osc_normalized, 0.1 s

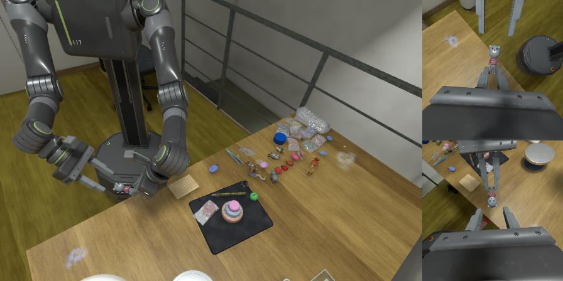R 654 143 905, 10 70 -71, 99 -14 0, 48. L 667 233 883, -8 -57 -82, -99 14 0, 17. Camera 1056 397 1510, -70 8 -71, 2 100 9

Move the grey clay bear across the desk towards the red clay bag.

[0.000, -0.001, -0.024, 0.000, 0.000, 0.000, 0.13, 0.001, 0.000, -0.024, 0.000, 0.000, 0.000, 0.76]
